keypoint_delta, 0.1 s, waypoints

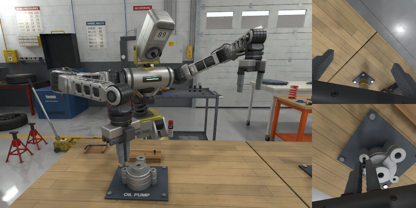R -106 306 484, 0 100 0, 69 0 73, 9. L 403 128 736, 0 100 0, 89 0 45, 110. Base. Camera 404, 0 26 97, 100 1 0

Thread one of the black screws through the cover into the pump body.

R500501500506500506494500493 L500500500 B500500500
